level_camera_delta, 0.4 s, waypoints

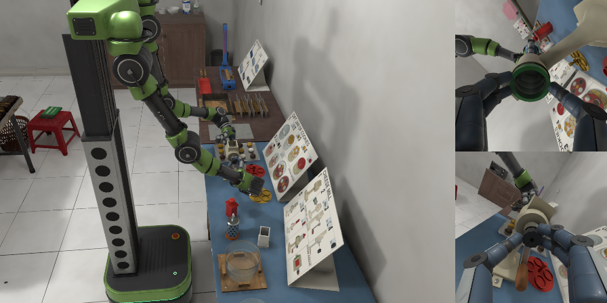R 66 1032 1364, -12 -1 99, 79 -61 9, 21, tips 0 -20 144, 12 17 146, -12 19 147. L 52 1031 1505, 12 1 -99, 66 74 8, 49, tips 0 33 145, 12 -34 146, -12 -33 146. Base. Camera 1961, 2 58 81, 100 -3 0

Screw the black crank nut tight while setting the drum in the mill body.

R501502500504499461502t500499500i500500499m500500500 L501501499495500534485t500466489i500530490m500527492 B500500500
